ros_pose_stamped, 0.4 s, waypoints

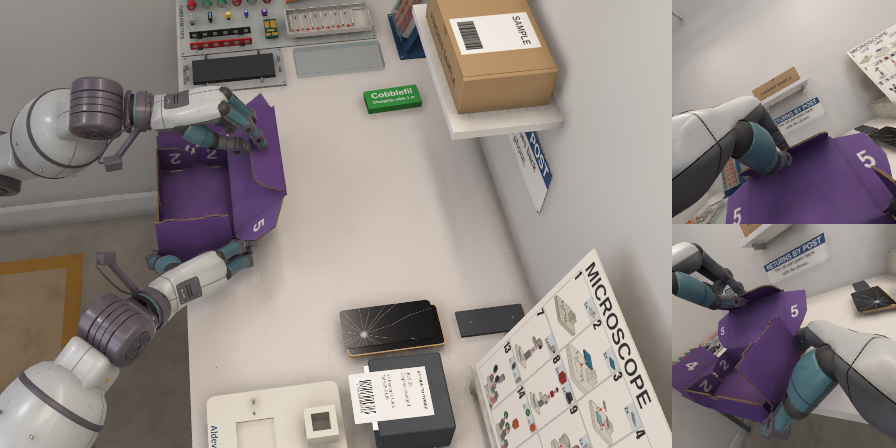R 778 -11 36, -1 82 -57, 100 3 3, 119, tips 22 -16 149, 29 138 148, 7 129 155. L 890 88 177, 69 -9 -72, -72 -2 -69, 0, tips 21 -49 152, 24 -69 155, 9 -55 79. Base. Camera 893 -789 1132, 9 59 -81, 99 -15 0
right_pose: {position: {x: 0.7779, y: -0.0114, z: 0.0363}, orientation: {x: -0.611, y: -0.642, z: -0.331, w: 0.323}}
right_gripper: {position: 0.1190}
right_thumb: {thumb_x: 0.0224, thumb_y: -0.0165, thumb_z: 0.1489}
right_index: {index_x: 0.0295, index_y: 0.1382, index_z: 0.1476}
right_middle: {middle_x: 0.0066, middle_y: 0.1292, middle_z: 0.1549}
left_pose: {position: {x: 0.8901, y: 0.0883, z: 0.1767}, orientation: {x: -0.650, y: 0.660, z: -0.295, w: 0.234}}
left_gripper: {position: 0.0000}
left_thumb: {thumb_x: 0.0213, thumb_y: -0.0491, thumb_z: 0.1525}
left_index: {index_x: 0.0244, index_y: -0.0691, index_z: 0.1552}
left_middle: {middle_x: 0.0085, middle_y: -0.0550, middle_z: 0.0788}
base: {forward: 0.0000, left: 0.0000, turn_left: 0.000}

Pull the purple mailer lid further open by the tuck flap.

right_pose: {position: {x: 0.7779, y: -0.0112, z: 0.0348}, orientation: {x: -0.612, y: -0.643, z: -0.329, w: 0.323}}
right_gripper: {position: 0.1151}
right_thumb: {thumb_x: 0.0184, thumb_y: -0.0120, thumb_z: 0.1489}
right_index: {index_x: 0.0309, index_y: 0.1347, index_z: 0.1495}
right_middle: {middle_x: 0.0056, middle_y: 0.1162, middle_z: 0.1559}
left_pose: {position: {x: 0.8544, y: 0.0877, z: 0.2160}, orientation: {x: -0.681, y: 0.688, z: -0.204, w: 0.145}}
left_gripper: {position: 0.0006}
left_thumb: {thumb_x: 0.0211, thumb_y: -0.0470, thumb_z: 0.1526}
left_index: {index_x: 0.0243, index_y: -0.0709, index_z: 0.1554}
left_middle: {middle_x: 0.0085, middle_y: -0.0550, middle_z: 0.0787}
